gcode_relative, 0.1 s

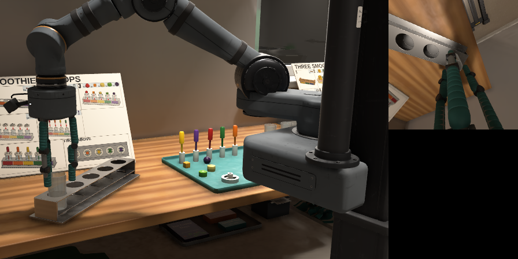R 471 429 95, -1 0 -100, -100 -6 1, 53. Base. Camera -497 865 445, 73 -64 -23, -65 -76 2

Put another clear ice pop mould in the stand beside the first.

G91 G1 X-0.6 Y-8.1 Z18.8 A-0.1 B0.2 C0.7 S61.5
